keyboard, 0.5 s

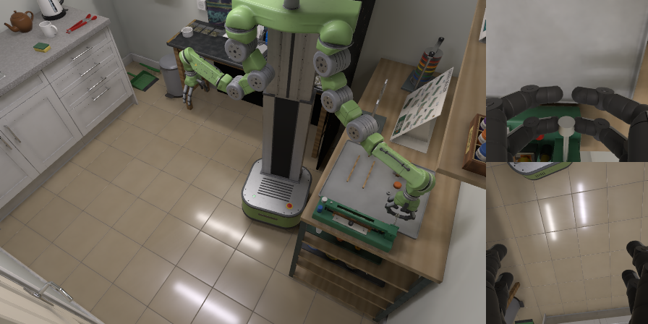R -314 1197 1434, 0 100 0, -61 0 -79, 126, tips 18 -74 147, 18 74 147, -18 74 147, -18 -74 147. L 631 1258 684, 0 100 1, 87 0 -50, 8, tips 18 12 130, 18 -12 130, -18 -14 131, -18 14 131. Base. Camera 1341, -3 79 62, 100 4 0

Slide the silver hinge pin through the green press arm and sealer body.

L> f1 x1 middle 0 2 -1 ring 0 -1 -1
